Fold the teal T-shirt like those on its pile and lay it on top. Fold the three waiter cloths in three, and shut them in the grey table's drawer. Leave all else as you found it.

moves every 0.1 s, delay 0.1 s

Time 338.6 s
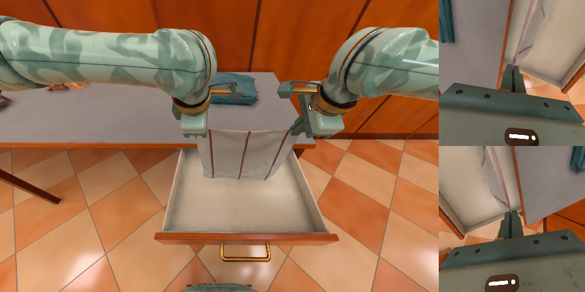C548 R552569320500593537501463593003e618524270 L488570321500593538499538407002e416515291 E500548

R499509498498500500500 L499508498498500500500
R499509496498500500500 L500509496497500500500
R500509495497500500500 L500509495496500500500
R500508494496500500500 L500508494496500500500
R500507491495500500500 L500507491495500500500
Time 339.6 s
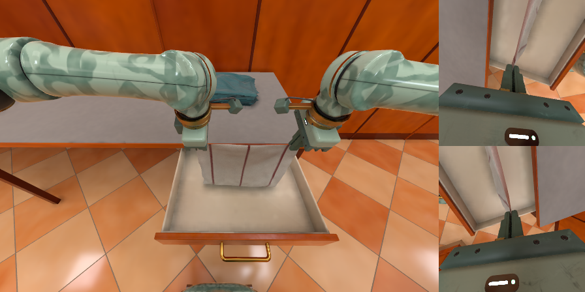C548 R552578312500597523501477597003e619526270 L487578313501597523499523403002e416520292 E500548

R500511485493500500500 L500511486493500501500
R499511485493500500500 L499511485493500500500
R499511485493500500500 L499512485493500500500
R499512485493500500500 L500513485493500500500
R500513485493500500500 L500513485493500500500
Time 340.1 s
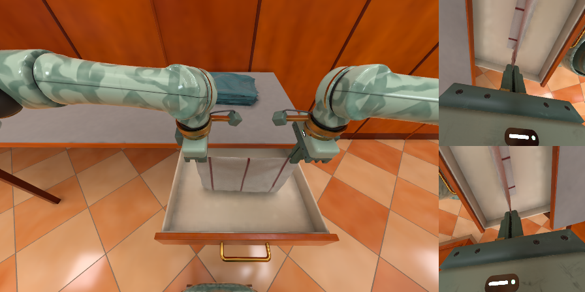C548 R552585305500599510501490599003e619528271 L487585306500599510499510401002e416523293 E500548

R500514485493500500500 L500513485493500500500
R500514485493500500500 L499515484493500500500
R500515485494500500500 L500516484493500500500
R500516485494500500500 L500516485493500500500
R500516485494500500500 L500516485494500500500
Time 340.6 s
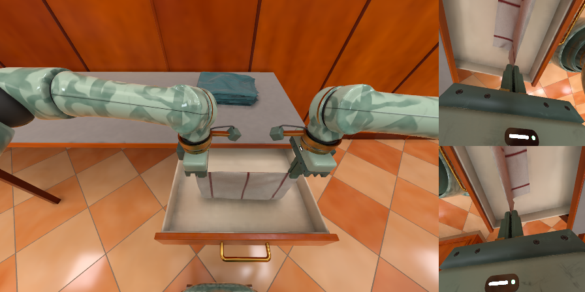C548 R552593297500600499501501600003e619532271 L487593298500600498499498400002e416528294 E500548

R500516485494500500500 L500516485494500500500
R499515485494500501500 L499515485494500500500
R500514484494500501500 L499514485494500500500
R500512484494500500500 L500512485494500500500
R500510484494500500500 L500510484494500500500
